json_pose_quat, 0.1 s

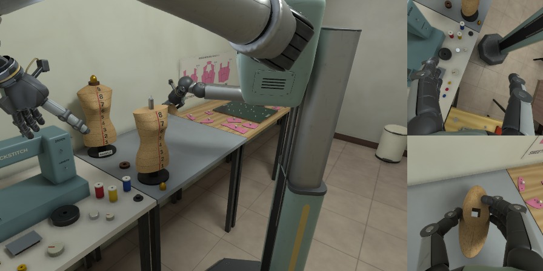R 443 -597 200, 43 -59 -68, -71 -69 15, 48, tips 0 -33 145, 23 19 144, 0 33 147, -23 34 147. L 556 254 412, -24 -43 -87, -96 24 14, 126, tips 0 76 145, 23 -74 147, 0 -74 147, -23 -74 146. Base. Camera 183 822 674, 4 -91 -41, -100 -7 5
{"right": {"position": [0.443, -0.597, 0.200], "rotation": [0.217, 0.856, -0.328, 0.335], "gripper": 0.048, "thumb": [0.000, -0.033, 0.145], "index": [0.023, 0.019, 0.144], "middle": [0.000, 0.033, 0.147], "ring": [-0.023, 0.034, 0.147]}, "left": {"position": [0.556, 0.254, 0.412], "rotation": [0.236, 0.607, -0.753, 0.098], "gripper": 0.126, "thumb": [0.000, 0.076, 0.145], "index": [0.023, -0.074, 0.147], "middle": [0.000, -0.074, 0.147], "ring": [-0.023, -0.074, 0.146]}, "base": [0.000, 0.000, 0.000]}

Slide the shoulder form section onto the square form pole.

{"right": {"position": [0.456, -0.569, 0.219], "rotation": [0.186, 0.880, -0.257, 0.354], "gripper": 0.033, "thumb": [0.000, -0.012, 0.139], "middle": [0.000, 0.017, 0.144], "ring": [-0.023, 0.017, 0.144]}, "left": {"rotation": [0.235, 0.607, -0.753, 0.098], "thumb": [0.000, 0.075, 0.145], "index": [0.023, -0.075, 0.146], "ring": [-0.023, -0.074, 0.147]}}
